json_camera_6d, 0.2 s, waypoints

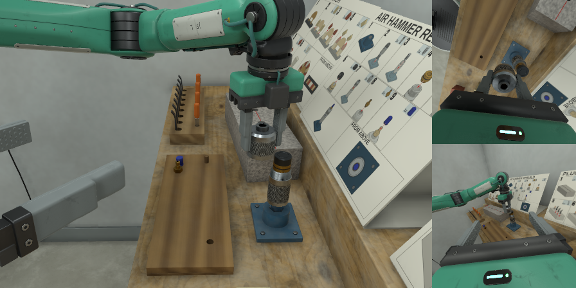R -127 9 284, 56 -33 76, 83 28 -48, 110. L 79 -6 617, -2 88 48, 94 -15 31, 49. Base. Camera 498, 1 -88 -48
{"right": {"position": [-0.127, 0.009, 0.284], "rotation": [0.056, -0.901, -0.430, 0.829, 0.282, -0.483], "gripper": 0.110}, "left": {"position": [0.079, -0.006, 0.617], "rotation": [-0.341, -0.460, 0.820, 0.940, -0.148, 0.309], "gripper": 0.049}, "base": [0.000, 0.000, 0.000]}

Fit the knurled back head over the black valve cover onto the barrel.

{"right": {"position": [-0.127, 0.009, 0.284], "rotation": [0.054, -0.901, -0.430, 0.830, 0.281, -0.483], "gripper": 0.110}, "left": {"position": [0.112, -0.013, 0.630], "rotation": [-0.477, -0.433, 0.765, 0.879, -0.213, 0.427], "gripper": 0.038}, "base": [0.000, 0.000, 0.000]}
